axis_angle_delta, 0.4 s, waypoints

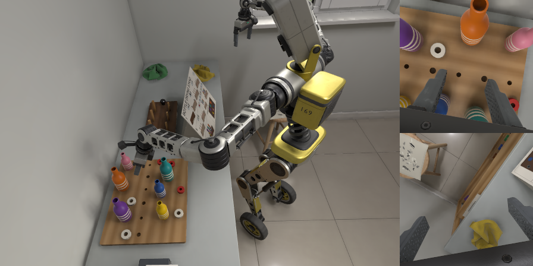R 498 -239 362, 0 0 -100, 0 100 0, 110. L 347 644 177, 24 30 -92, 68 -73 -6, 54. Base. Camera -290 851 1003, 51 -46 -73, -71 -71 -5

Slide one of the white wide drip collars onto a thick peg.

right position: 0.0 0.0 0.0
left position: -8.3 12.3 1.7; rotation: 0.40 -0.51 0.76 14.3
base: 0.0 0.0 0.0
